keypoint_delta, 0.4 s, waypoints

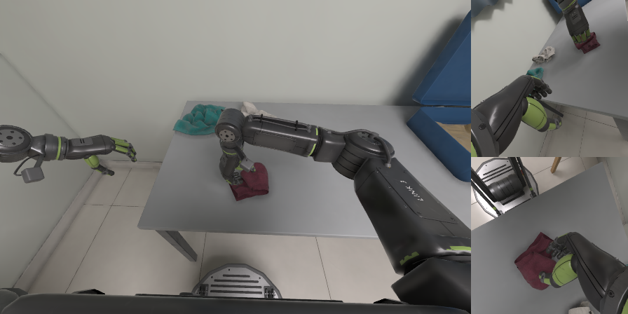R 36 487 328, 60 77 23, -72 64 -26, 44, tips 15 17 124, 21 76 125, 4 76 125, -13 77 121, -28 79 109. L -360 432 329, 16 98 12, -77 20 -61, 60, tips 15 -10 125, 21 -84 126, 4 -84 125, -12 -85 121, -28 -87 109. Base. Head 1 50. Camera 1332, 0 77 64, 100 0 0

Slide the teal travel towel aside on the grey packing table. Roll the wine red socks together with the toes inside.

R528467513469541482445520479t500498500i500501500m500500500r500500500l500501500 L500500500496501497503499503t500501500i500500500m500500500r500500500l500500500 B500500500
